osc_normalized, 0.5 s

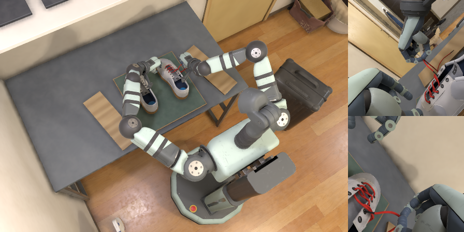R 573 -72 901, 21 -8 -97, 98 -2 22, 0, tips 15 34 91, 16 44 92, 5 37 53, -8 36 47. L 597 63 927, 5 -29 -95, -27 92 -30, 9, tips 13 -24 104, 13 -55 105, 5 -37 63, -8 -34 56. Base. Camera -35 455 2260, 26 -23 -94, -52 -85 6

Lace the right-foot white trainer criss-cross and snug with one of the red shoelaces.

[-0.005, 0.014, -0.015, 0.000, 0.000, 0.000, 1.00, 0.000, 0.000, 0.000, 0.000, 0.000, 0.000, 0.000, 0.000, 0.000, 0.000, 0.000, 0.000, 0.000, 0.000, 0.000, 0.000, 0.000, 0.000, 0.77, 0.000, 0.000, 0.000, 0.000, 0.000, 0.000, 0.000, 0.000, 0.000, 0.000, 0.000, 0.000, 0.000, 0.000, 0.000]
